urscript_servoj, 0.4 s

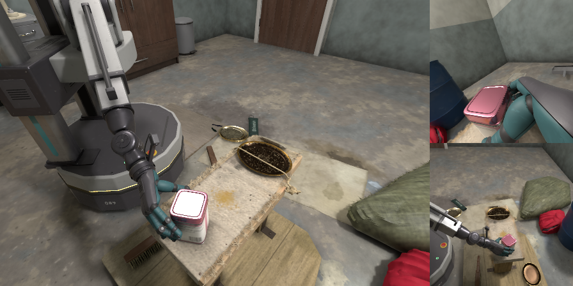R joints 68 62 75 102 -12 -38, 383 -603 78, 83 -20 -52, -23 -97 0, 93, tips 15 -8 122, 21 105 118, 4 102 123, -12 103 120, -28 101 99. Torso joints 294. Camera 452 -912 549, 2 77 -64, 100 -5 -2
servoj([1.1817, 1.0842, 0.075, 1.7841, -0.2076, -0.6685])
rq_move(0)
set_thumb([0.015, -0.008, 0.122])
set_index([0.021, 0.105, 0.118])
set_middle([0.004, 0.102, 0.123])
set_ring([-0.012, 0.103, 0.120])
set_little([-0.028, 0.101, 0.099])
set_torso([0.294])

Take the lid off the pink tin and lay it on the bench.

servoj([1.1767, 1.1229, 0.065, 1.2317, -0.1778, -0.1669])
set_index([0.021, 0.102, 0.119])
set_middle([0.004, 0.103, 0.123])
set_ring([-0.012, 0.104, 0.120])
set_little([-0.028, 0.101, 0.098])
